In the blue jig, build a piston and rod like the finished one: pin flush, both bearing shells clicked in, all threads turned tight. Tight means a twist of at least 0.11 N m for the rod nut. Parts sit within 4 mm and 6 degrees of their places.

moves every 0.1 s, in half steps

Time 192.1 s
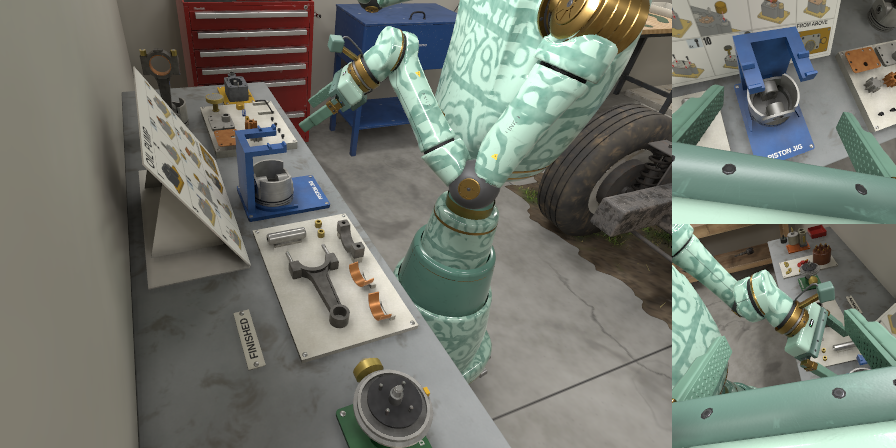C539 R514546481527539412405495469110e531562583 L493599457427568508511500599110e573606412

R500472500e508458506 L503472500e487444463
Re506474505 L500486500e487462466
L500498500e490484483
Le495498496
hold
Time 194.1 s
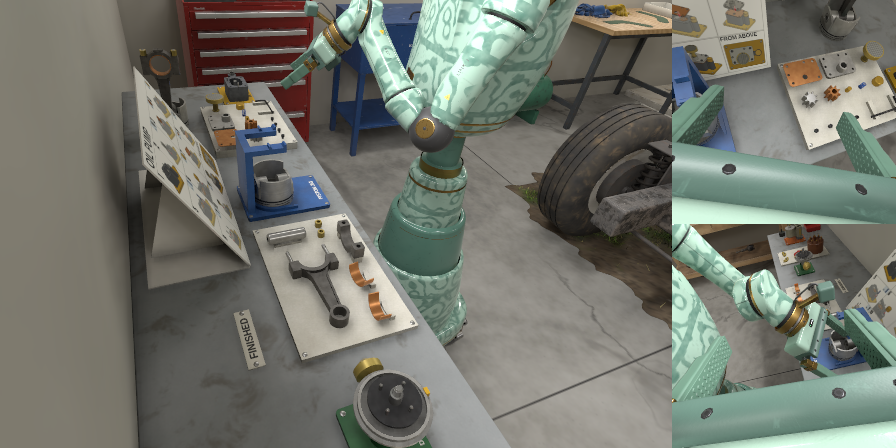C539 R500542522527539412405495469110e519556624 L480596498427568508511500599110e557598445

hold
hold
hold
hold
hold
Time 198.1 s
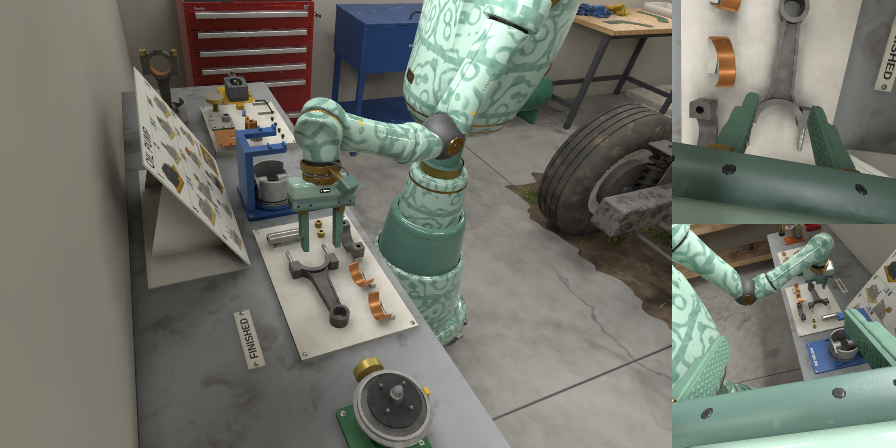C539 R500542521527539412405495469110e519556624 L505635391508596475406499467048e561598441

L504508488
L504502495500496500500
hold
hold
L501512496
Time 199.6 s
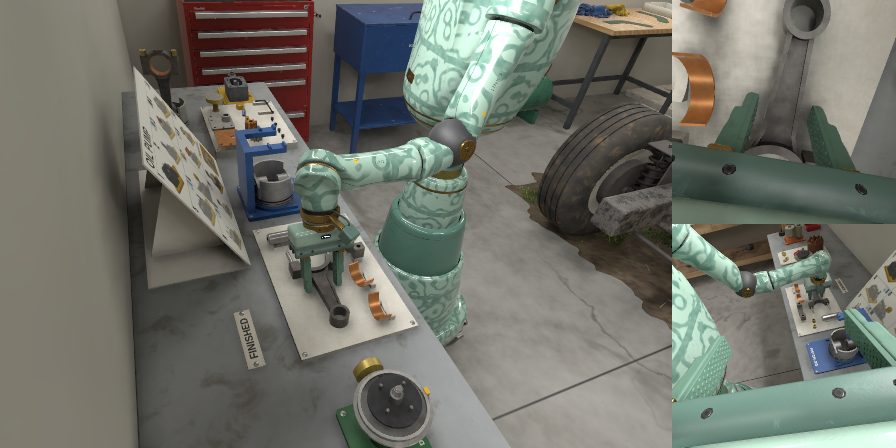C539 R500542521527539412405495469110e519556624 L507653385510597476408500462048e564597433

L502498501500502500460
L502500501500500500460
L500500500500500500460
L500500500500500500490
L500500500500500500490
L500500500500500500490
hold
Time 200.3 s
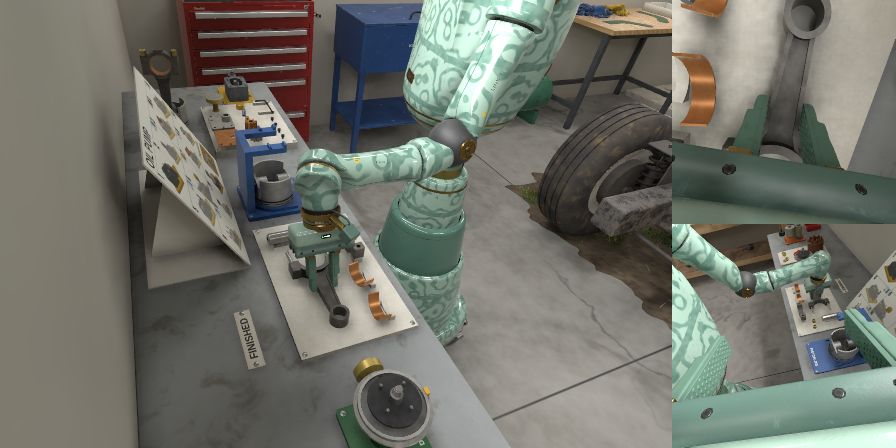C539 R500542521527539412405495469110e519556624 L507653385510597476407500462030e565597433

hold
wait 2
Le504496491
Le515492469
L498498499e522486452
Le523480445
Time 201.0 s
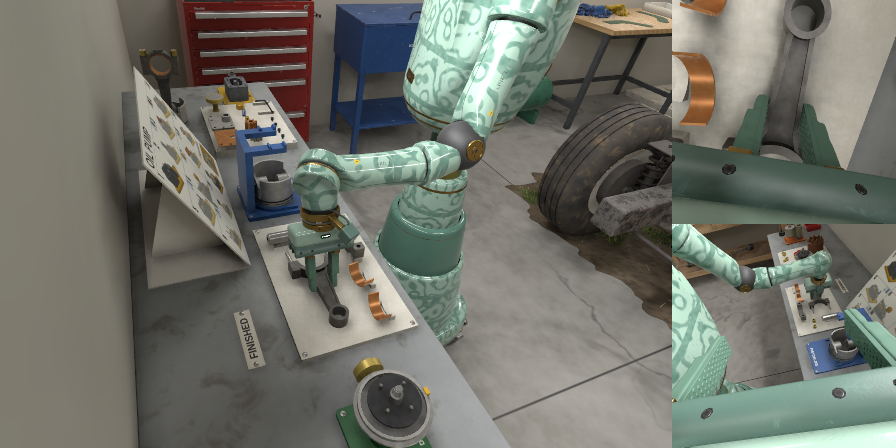C539 R500542521527539412405495469110e519556624 L507653385510597476407500462030e567596428

Le521474441
Le517470443
Le514468443
Le510464445
Le506460447
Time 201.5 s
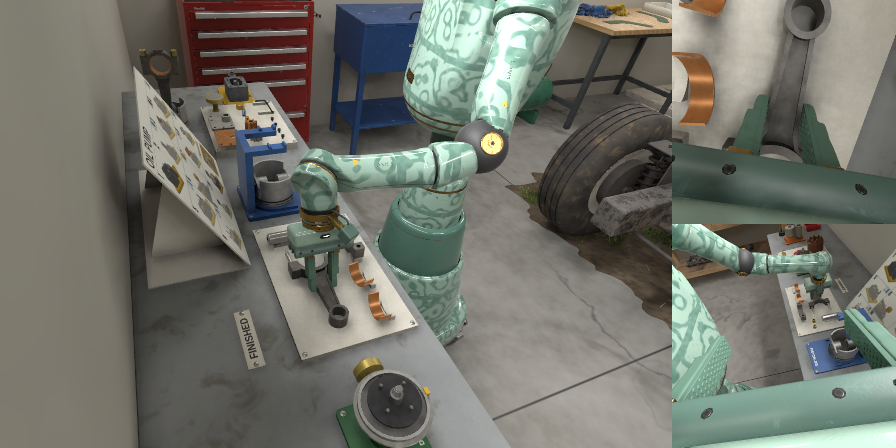C539 R500542521527539412405495469110e519556624 L507653385510596476407501462030e571588413

Le501456451
Le498456454
L500484500
L500466500
L498444506501498506500e512478477
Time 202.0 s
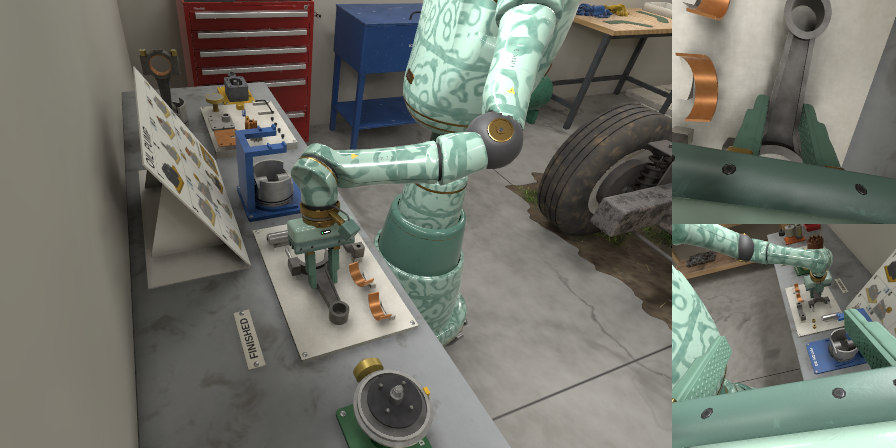C539 R500542520527539412405495469110e519556624 L507649385510597476408500462030e571579404

L497430515503494510500
L492426531507488517500
L487428545511482523500
L485432551513480527500
L484434553513478529500
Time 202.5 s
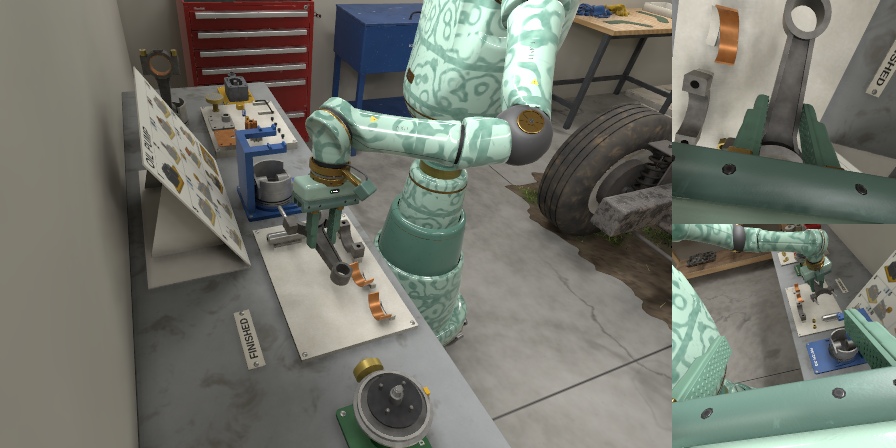C539 R500542521527539412405495469110e519556624 L505634394497599483414489451030e578573397

L484434553512478531500
L484434553512478531500
L484436553513478529500
L484436553513478529500
L485440551513480529500e519504501
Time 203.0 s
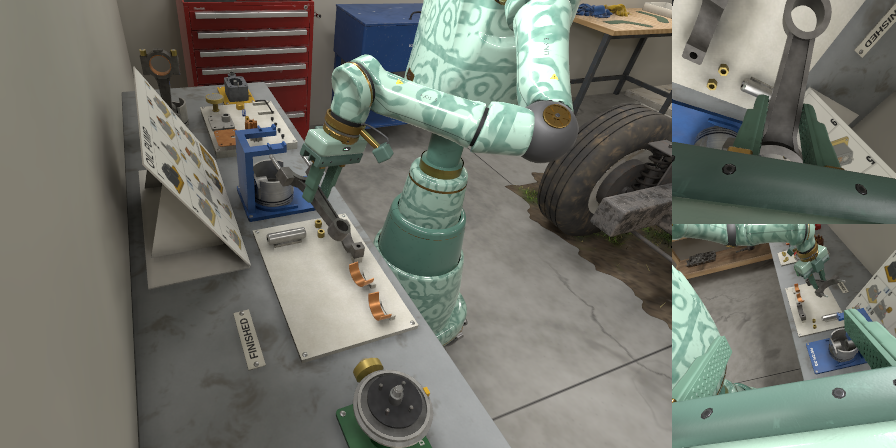C539 R500542521527539412405495469110e519556624 L501618407474596491431475432030e585570394

L485444551512480528500
L487452552512480528500
L485456551513480529500
L486462549512478531500
L488468551512478531500
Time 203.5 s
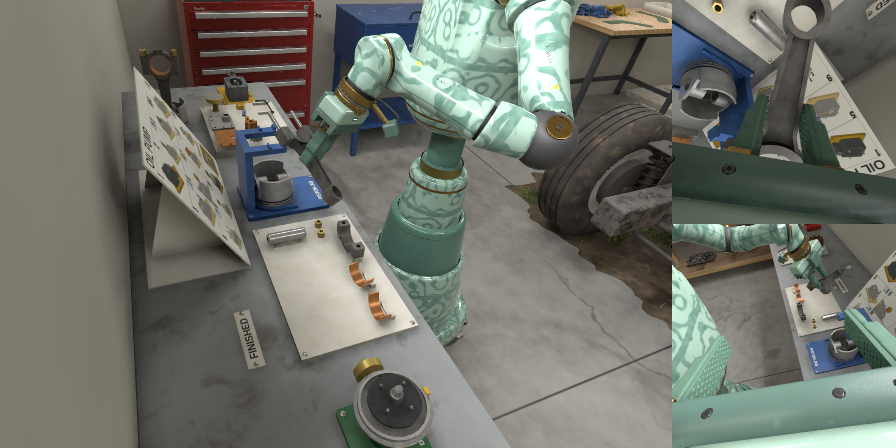C539 R500542521527539412405495469110e519556624 L496606421451587493454468418030e588575397

L488474551513480529500
L488478551513480529500e510552547
L488484551511478530500
L488492551511478530500
L488496551513480529500
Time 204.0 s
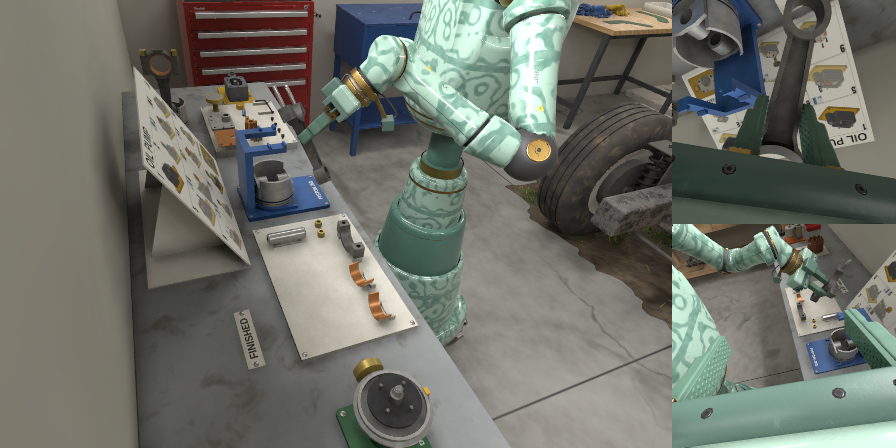C539 R500542521527539412405495469110e519556624 L492602435429570489483469406030e591588410

L489502549513480529500
L490510547512480528500
L489516549511480530500
L491518550511478530500
L492520549512478528500
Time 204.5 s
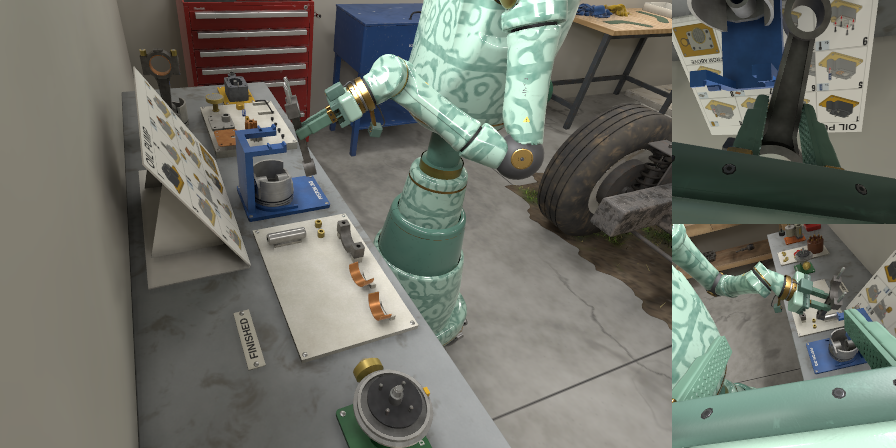C539 R500542521527539412405495469110e519556624 L489606447416551480510479403030e597600430

L492522549513480529500
L492524549512480531500
L494522550511480530500
L494522550512482528500
L496520544510484524500
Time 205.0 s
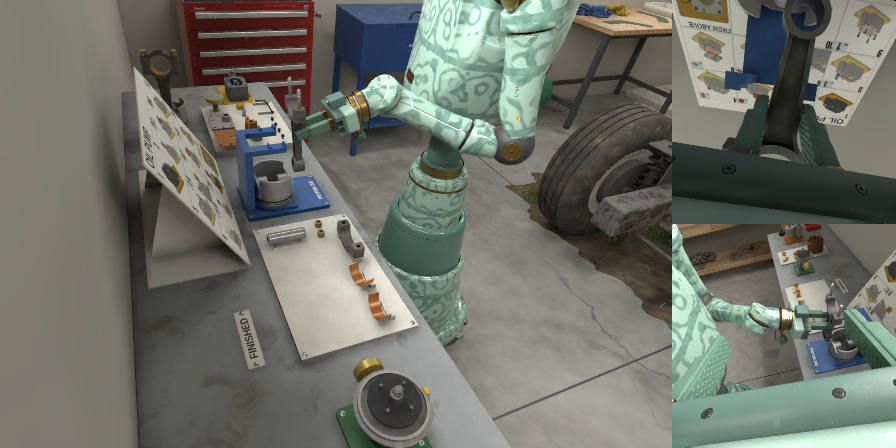C539 R500542521527539412405495469110e519556624 L486612459410531468533496406030e603605452

L495516534507488517500
L499508519503494510500
hold
hold
hold
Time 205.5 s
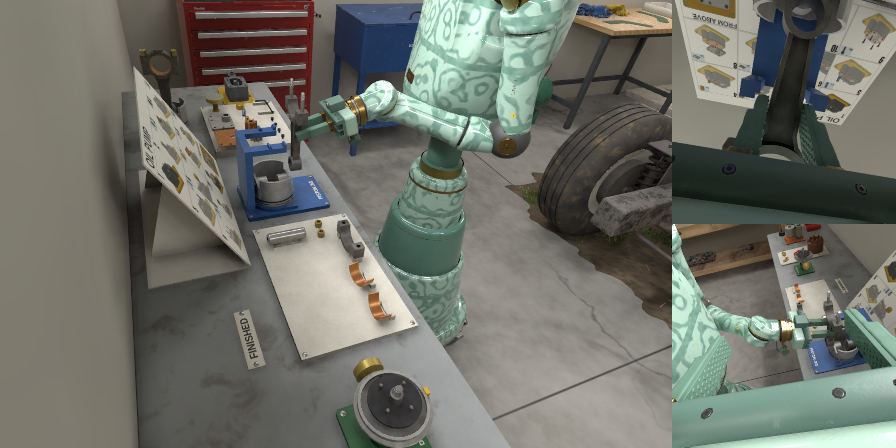C539 R500542521527539412405495469110e519556624 L486614463410526464537500407030e604605460

L486496495
L469496488500498500500e469504492
L455498480503498500500
L452500478
L460502481500500500500
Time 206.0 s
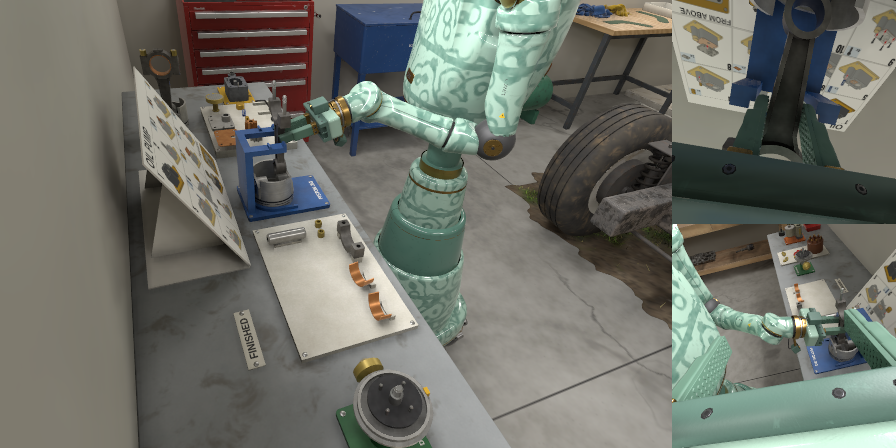C539 R500542521527539412405495469110e519556624 L476615458411527464538500407030e595606458

L471506486500500500500
L485514494
L497518498
L503522500
L503524502
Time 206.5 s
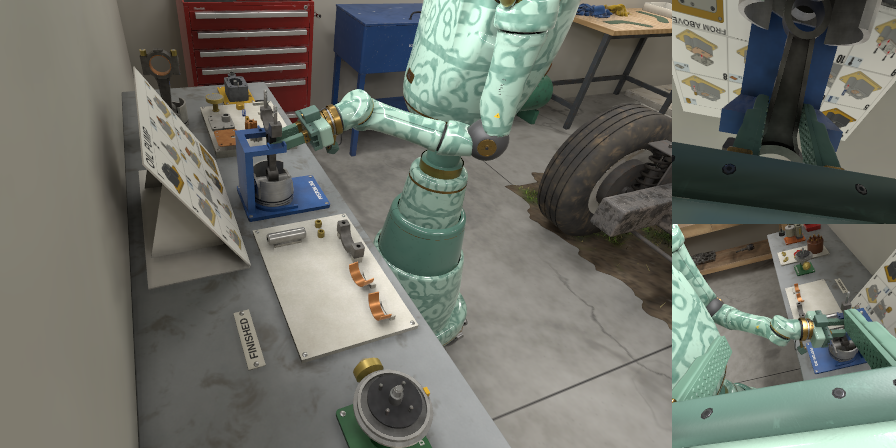C539 R500542521527539412405495469110e519556624 L473620457411528464538501407030e591606458

L503524502
L502522501
L503518500
L502514501e496500495
hold
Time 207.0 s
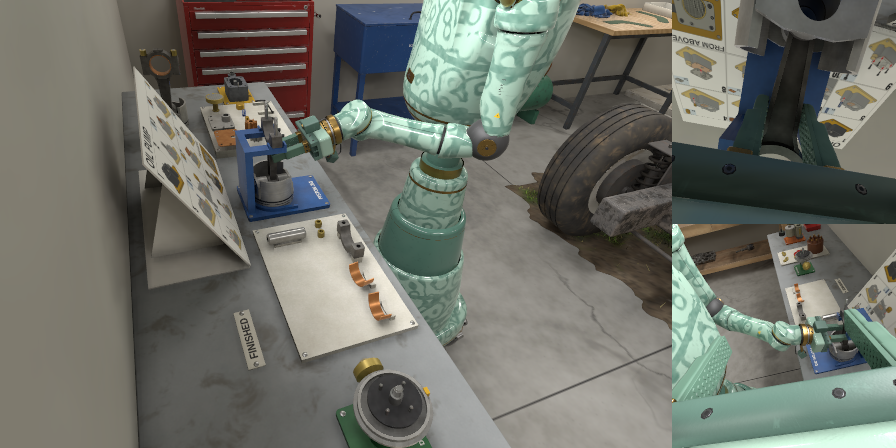C539 R500542521527539412405495469110e519556624 L473625457411528464538501407030e591606458

hold
L502498501500500500500
hold
L500500500500500500510
hold
L503502500
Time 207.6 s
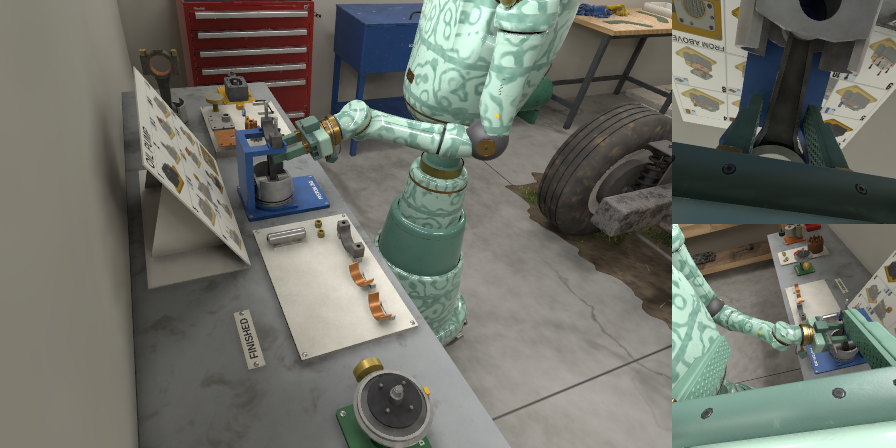C539 R500542521527539412405495469110e519556624 L473625457411528464538500407040e591606457

hold
hold
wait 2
L517494507
L537488514
L556482521497502498500
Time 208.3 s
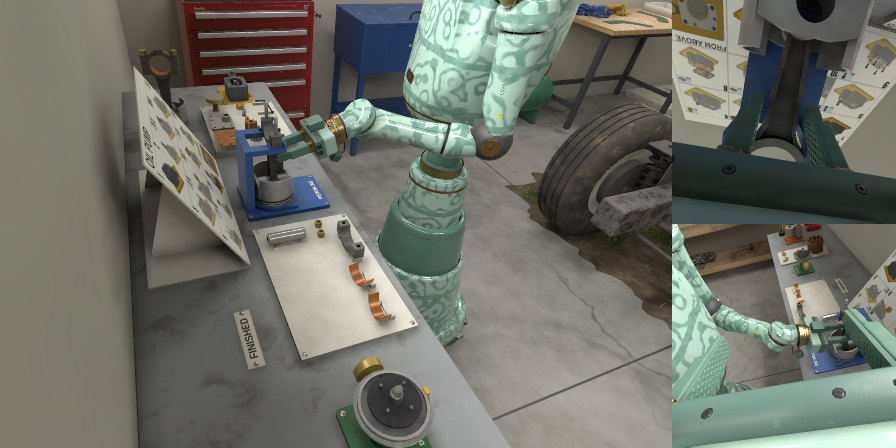C539 R500542521527539412405495469110e519556624 L477625459411528464538500407040e595606458

L565480522491504496500
L550490509480508490500
L525500493472512485500e516496465
L509506484468514482500e500496453
L503508482468514482500
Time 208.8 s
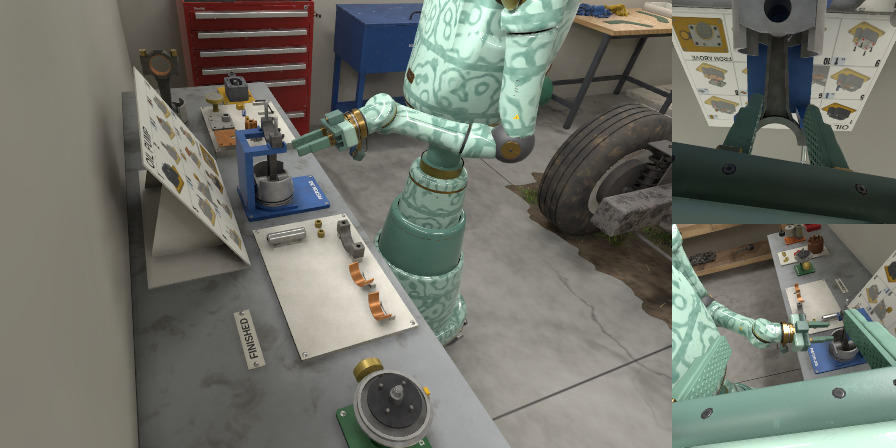C539 R500542521527539412405495469110e519556624 L487623460411531466529479406040e603605453

L503506482467514484500
L505506484467514484500
L505508484468514482500
L503508482468514482500
L503508482468514482500
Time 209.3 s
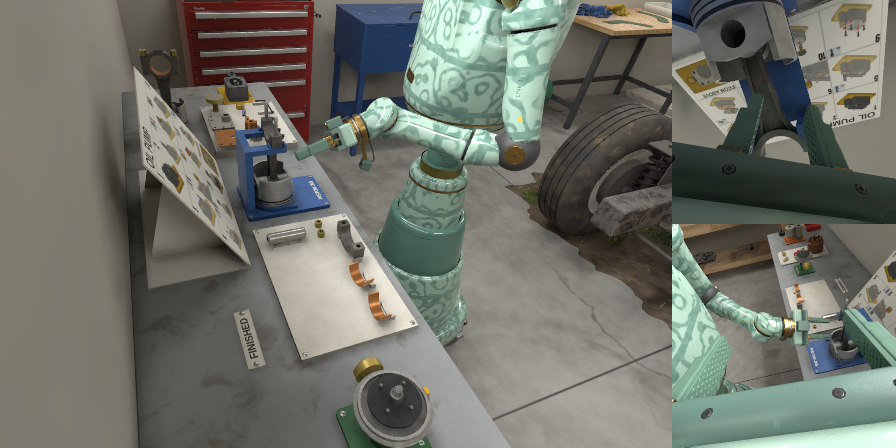C539 R500542521527539412405495469110e519556624 L488625455412535468511449414040e602603442

L506508482468514482500
L506508482468514482500e488488455
L506506482468514482500e488488455
L505508484470516483500
L503508482468516482500
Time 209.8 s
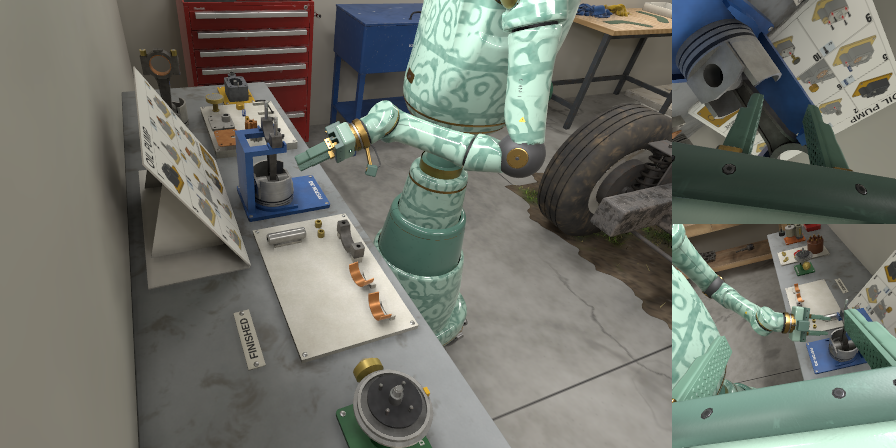C539 R500542521527539412405495469110e519556624 L489627451413540470490427433040e599600431

L503508482467516484500
L505508484469516485500
L506508482470516483500
L505506484470516483500
L503506482468516482500
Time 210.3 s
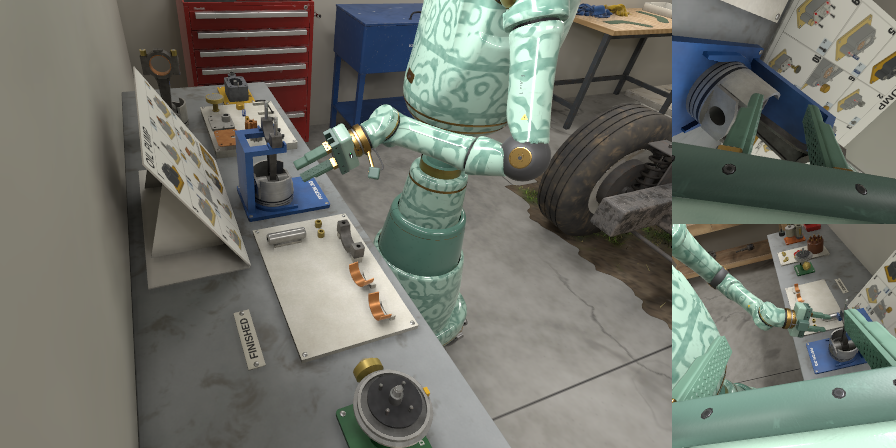C539 R500542521527539412405495469110e519556624 L490630446415544471469414459040e597596422

L506508482468516482500
L506508482469518485500
L505508484469518485500
L505508484470518483500
L503506482470518483500
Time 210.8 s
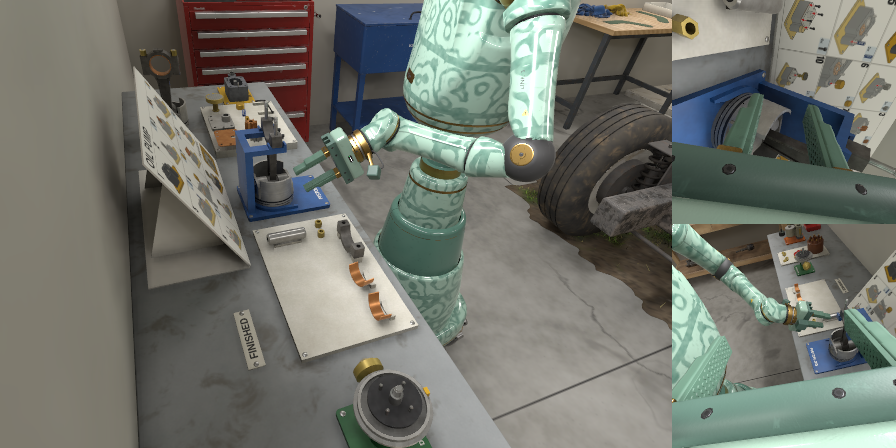C539 R500542521527539412405495469110e519556624 L492632441417548471452413492040e593591414

L503506482472518485500
L506508482472518485500e483474468
L506508482470520483500
L506508482470520483500
L505508484472520485500
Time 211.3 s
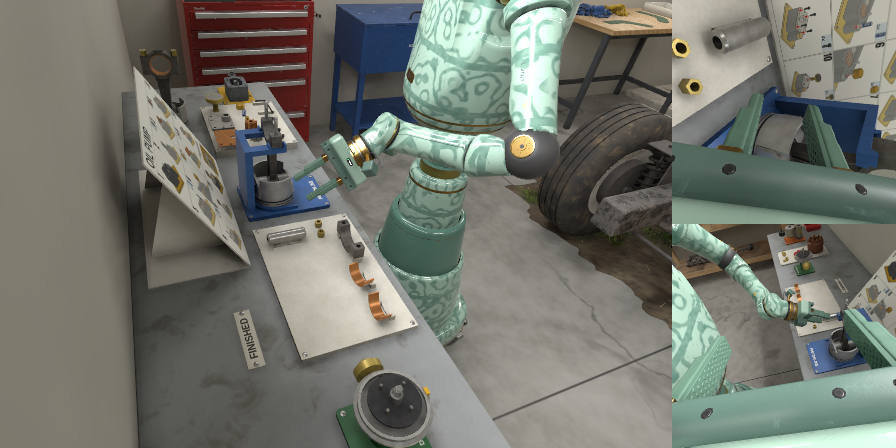C539 R500542521527539412405495469110e519556624 L493634437420553472441423524040e589585407

L505508484472520485500
L505508484472520485500
L505508484472520485500
L505506484472522485500
L506508482470522483500
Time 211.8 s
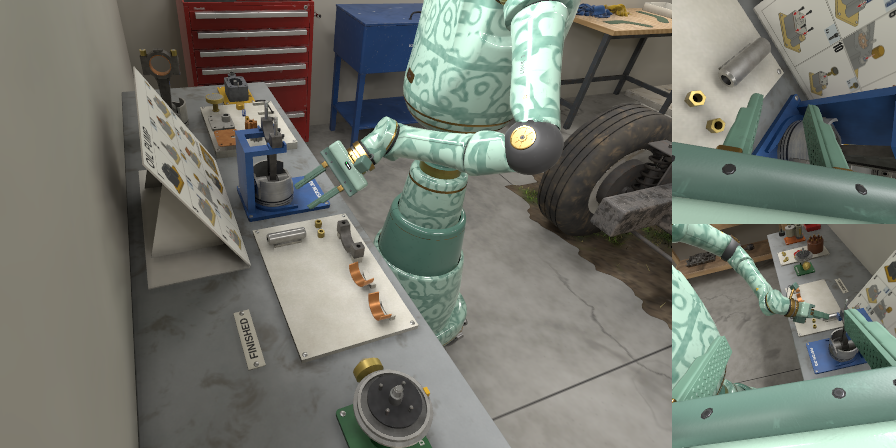C539 R500542521527539412405495469110e519556624 L494636432422556473439442554040e586579401

L506508482472522485500
L505506484472520485497
L505508484473520483500
L506508482473522483500
L506508482472522485500
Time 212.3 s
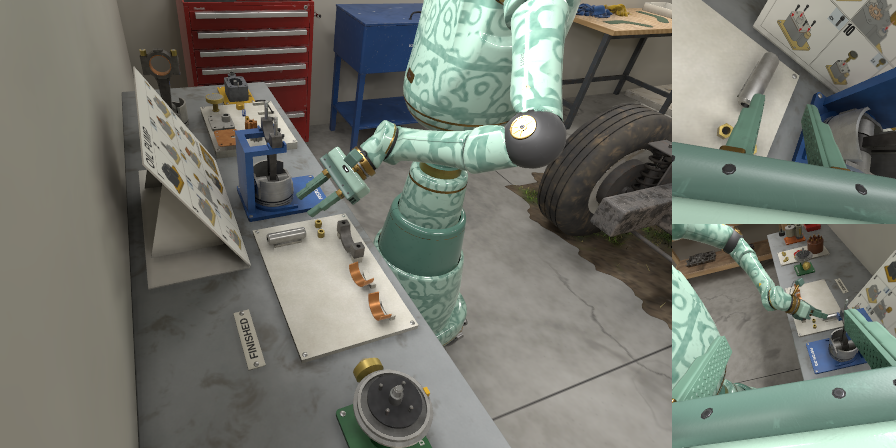C539 R500542521527539412405495469110e519556624 L495639427425561473446468578037e584574397

L506506482472522485500
L506508482472522485500
L503506482472520485500
L505506486478516486500
L504504491483512490500
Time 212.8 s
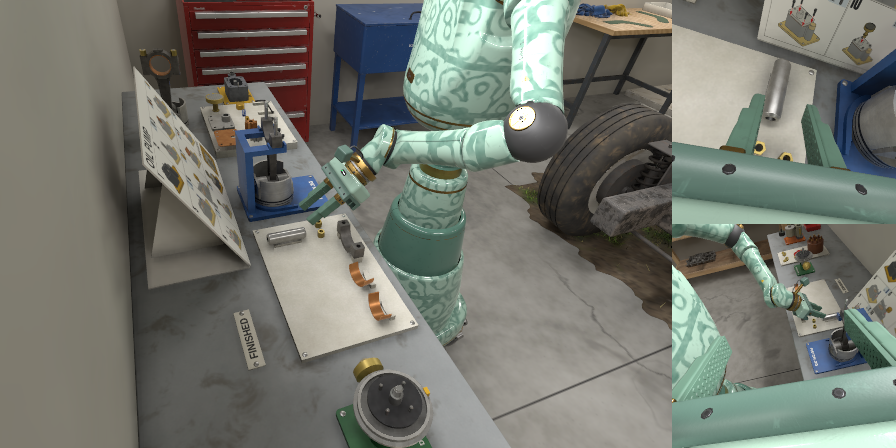C539 R500542521527539412405495469110e519556624 L496640423428564472458493591037e581570395

L502502494491506496500
L500500497497502498500
hold
hold
L495508496
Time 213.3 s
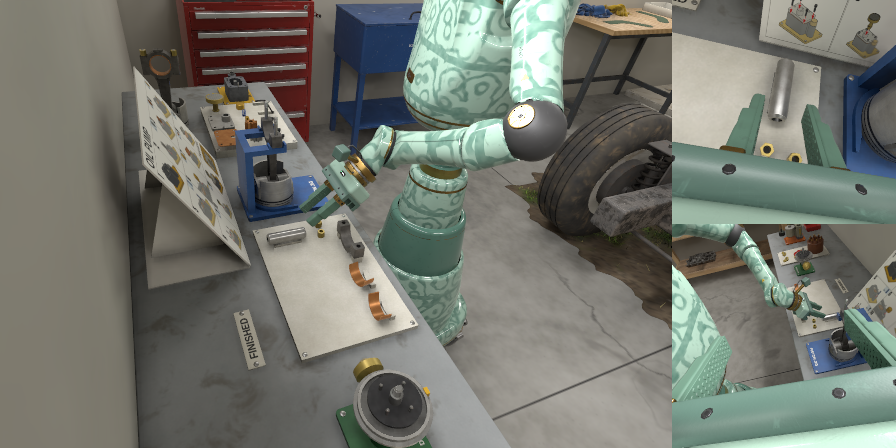C539 R500542521527539412405495469110e519556624 L496641422429565471462500593037e581570394

L487518493
L478526489
L472530487
L469528488
L471526489
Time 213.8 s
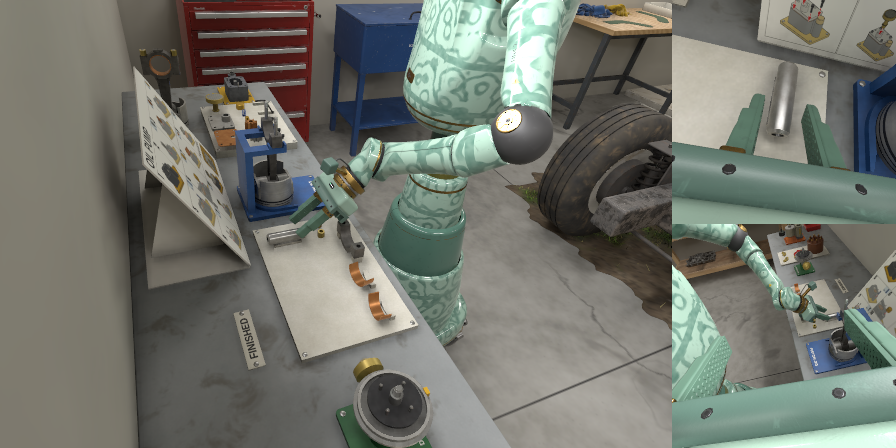C539 R500542521527539412405495469110e519556624 L490648419429565471462500593037e577573397

L477520491
L483514493
L492508497
hold
hold
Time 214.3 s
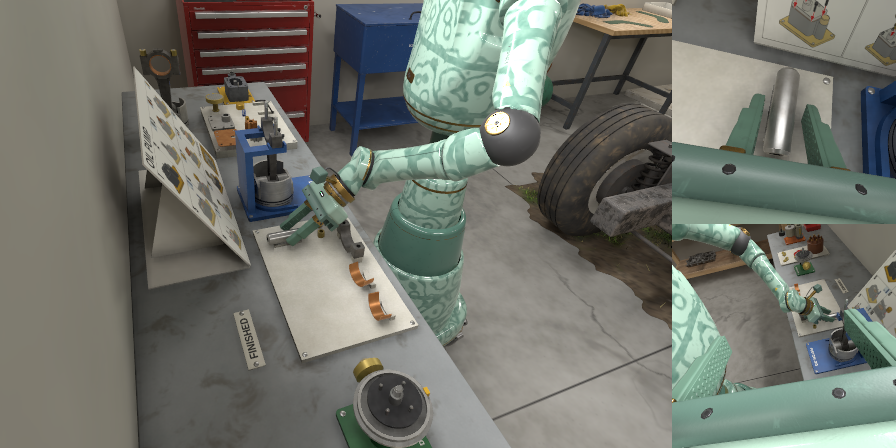C539 R500542521527539412405495469110e519556624 L486651418429565471462500593037e575575400

L501498498500500500463
hold
L500500500
hold
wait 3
L500482500
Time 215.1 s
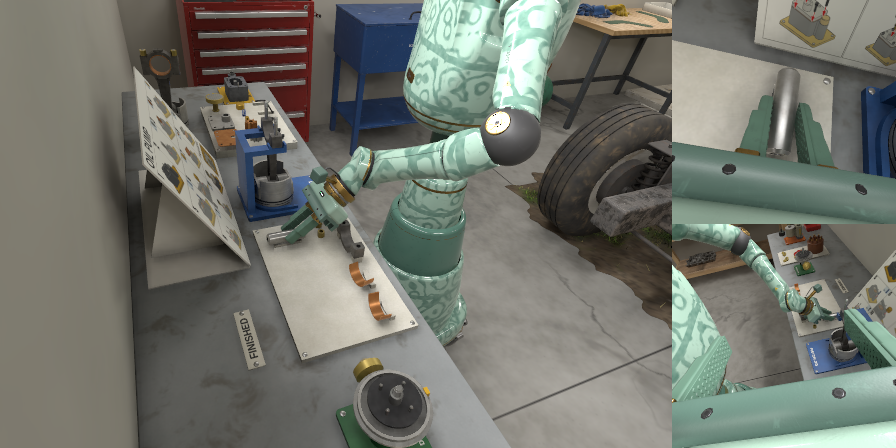C539 R500542521527539412405495469110e519556624 L487651418429565471462500593023e575575399

L502464504
L509452519
L524452539
L539464565
L549478582
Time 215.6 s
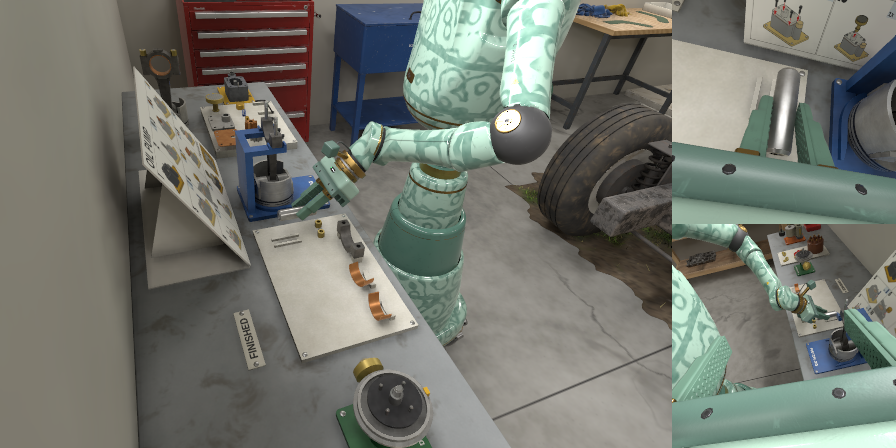C539 R500542521527539412405495469110e519556624 L493641428430565471462500593023e578573397

L550486595
L545490602e505548538
L530498605e496558554
L513508605502498501500e490564569
L493518599e478560578
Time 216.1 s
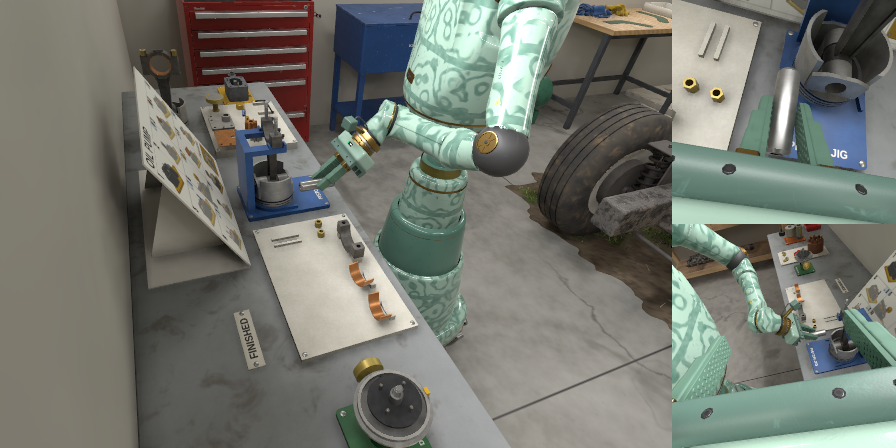C539 R500542521527539412405495469110e519556624 L501640452429565471462500592023e578587409

L480526586
L478522565
L484512540500502500500
L494506518
hold
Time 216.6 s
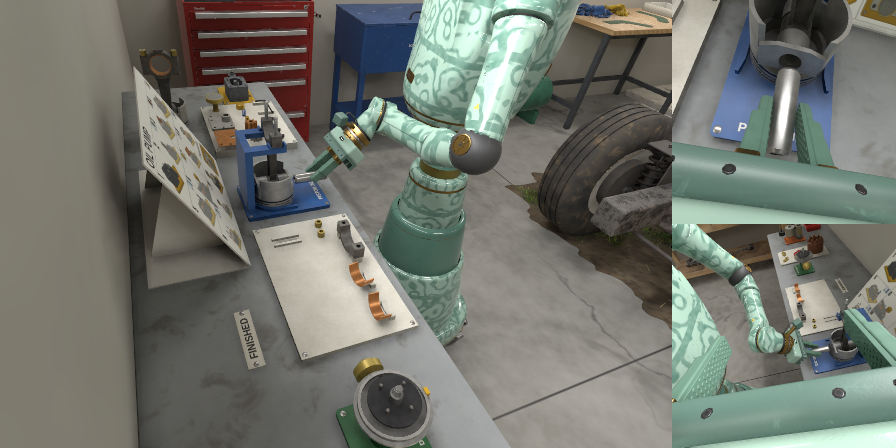C539 R500542521527539412405495469110e519556624 L496645467429565471462500593023e573595423

hold
L500498500
hold
L494498495
L487496491
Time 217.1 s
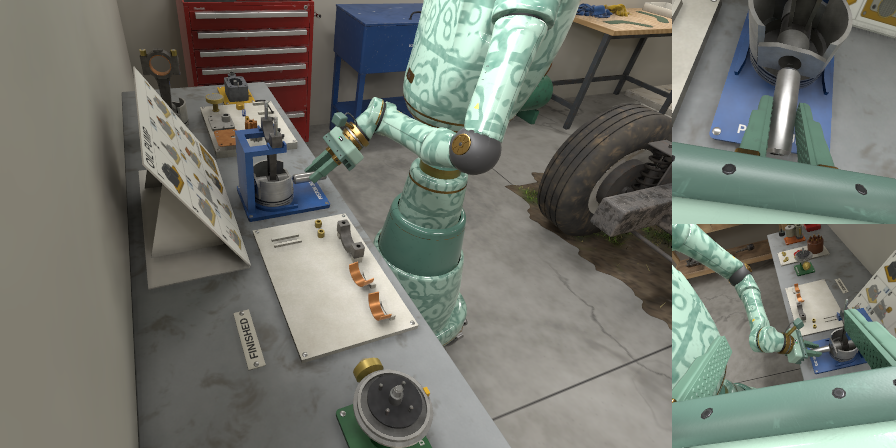C539 R500542521527539412405495469110e519556624 L495645466429565471462500593023e573595422

L484496491
L485498494
L483498493
L481498492
L480498490
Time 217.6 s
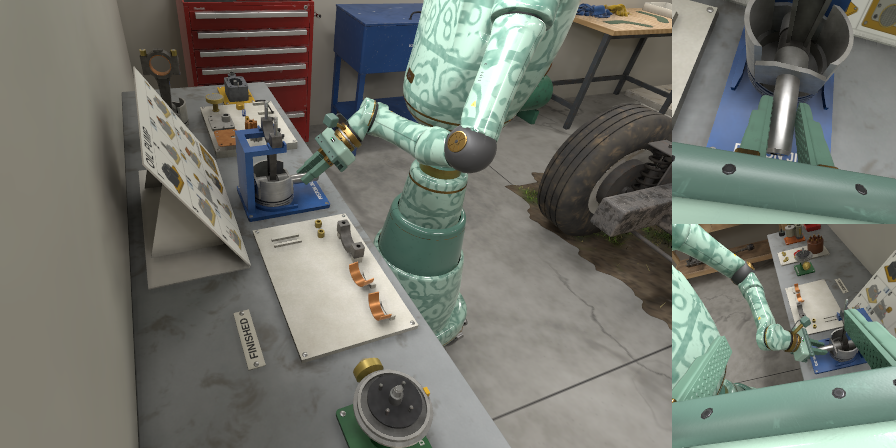C539 R500542521527539412405495469110e519556624 L491645464430565471462500593023e570593422

L479498492
L479498492
L480496493
L489496495
hold
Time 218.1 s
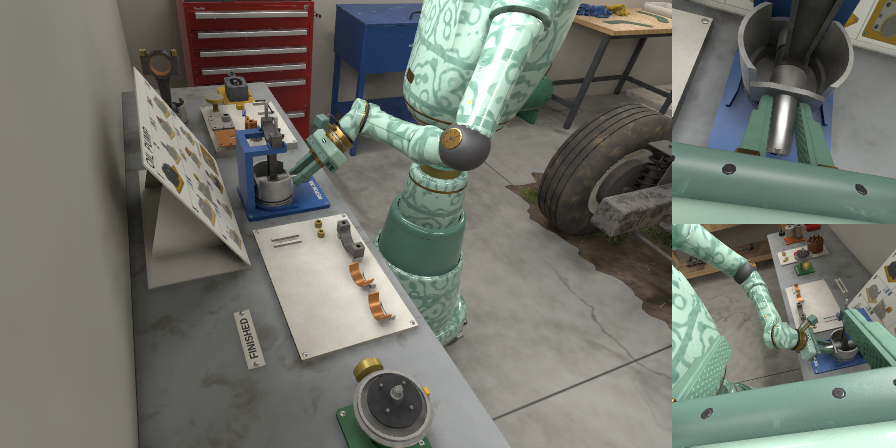C539 R500542521527539412405495469110e519556624 L486645462430565471462500593023e567592422

hold
hold
L502498501499500502511
hold
hold
hold
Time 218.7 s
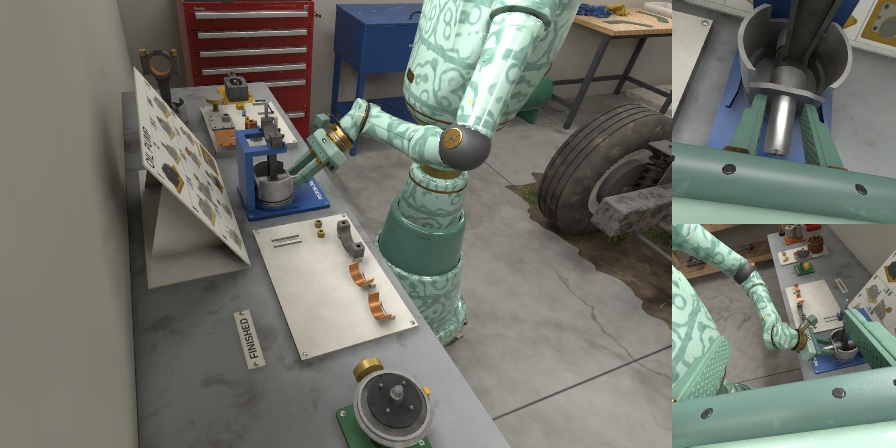C539 R500542521527539412405495469110e519556624 L486645462429564471462500593034e567592422

L510500503
L526500509
L543500516
L555500523
L555500523
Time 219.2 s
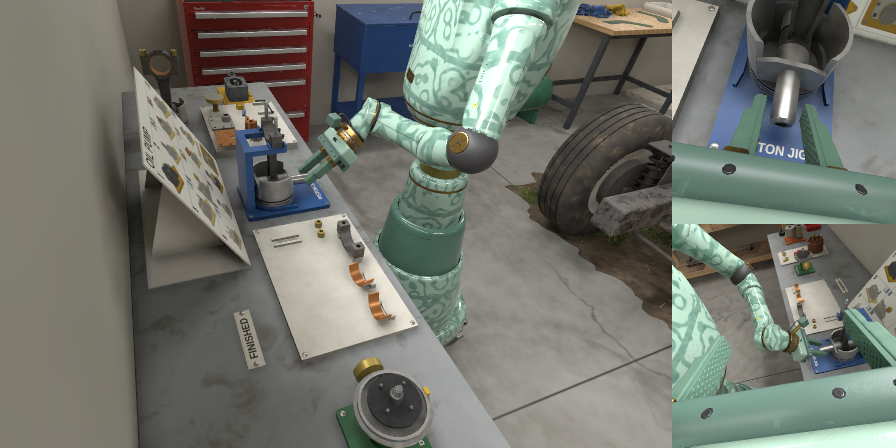C539 R500542521527539412405495469110e519556624 L494645465429564471462500593034e572594422

L543500519
L528500513
hold
L504500501
hold
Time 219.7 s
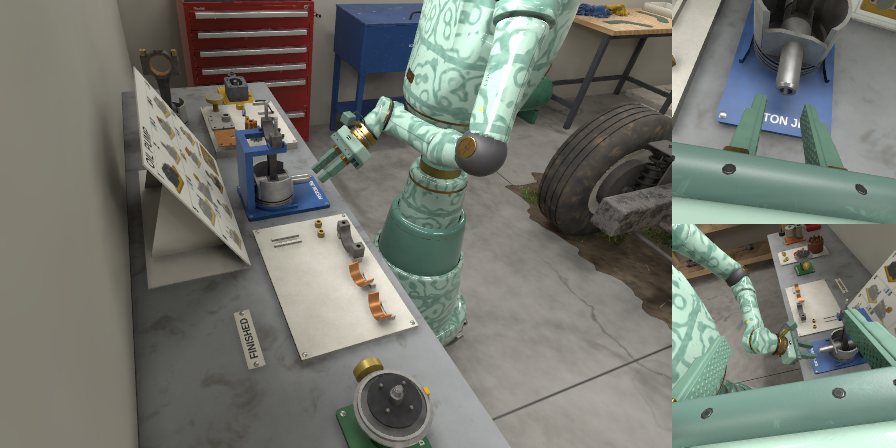C539 R500542521527539412405495469110e519556624 L500645468429564471462500593034e576596423

L501500498501500498466
hold
L500498500500500500500
hold
L494500498
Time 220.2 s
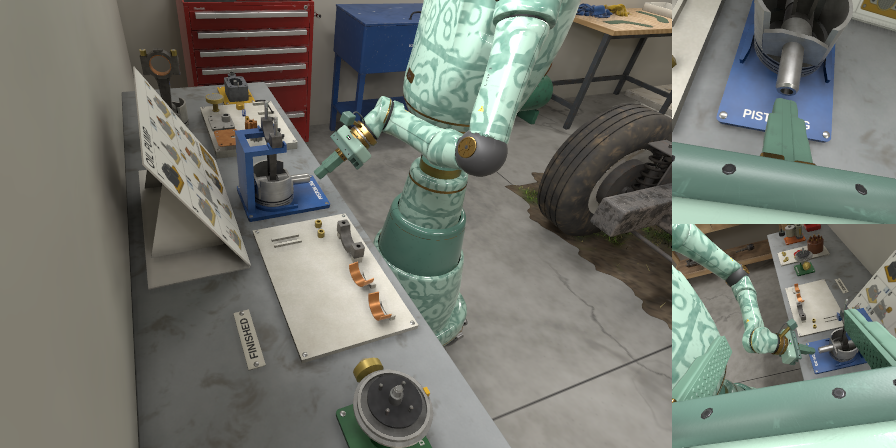C539 R500542521527539412405495469110e519556624 L500644468429565471462500593000e576596423

L483500493
L474500488
L468498487
L466498485
L466500485
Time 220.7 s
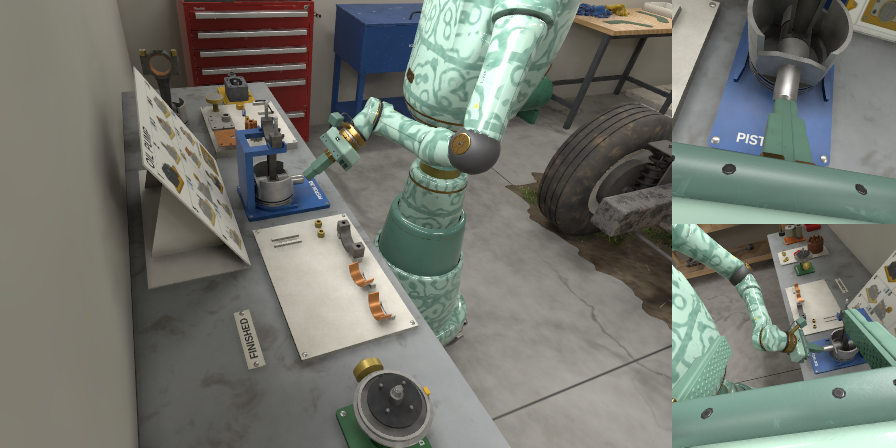C539 R500542521527539412405495469110e519556624 L493645465429565471462500593000e572594422

L468500487
L471500489
L475500490
L480500490
L483500493
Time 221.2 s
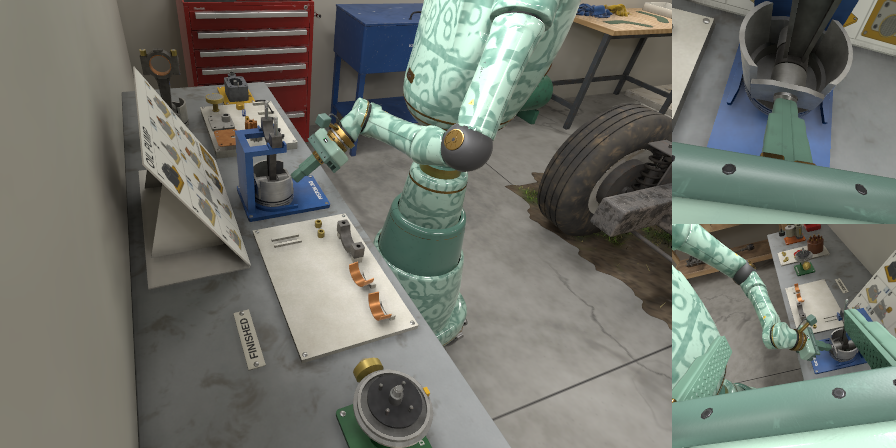C539 R500542521527539412405495469110e519556624 L487644463429565471462500593000e568593422

L485500494
L488500496
hold
hold
hold
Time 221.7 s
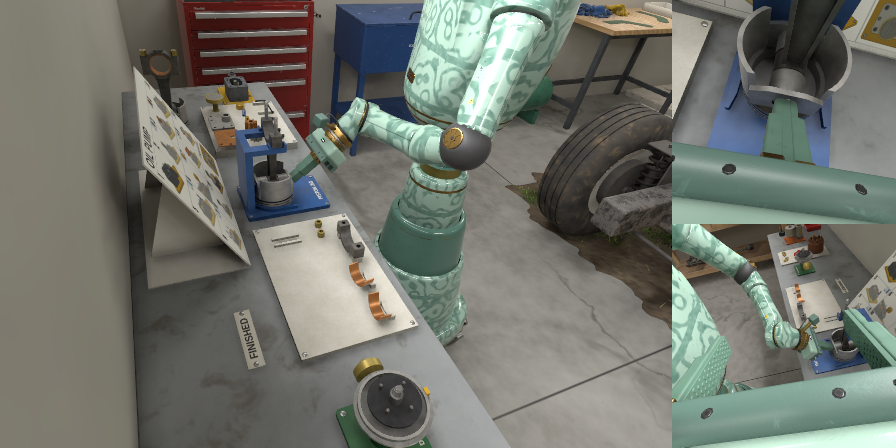C539 R501542521527539412405495469110e519556624 L485644462430565471462500593000e567593422

L510502503
L527502507500498500500e512502497
L548498502506492499500
L555492488510482497500
L545490468515474496500
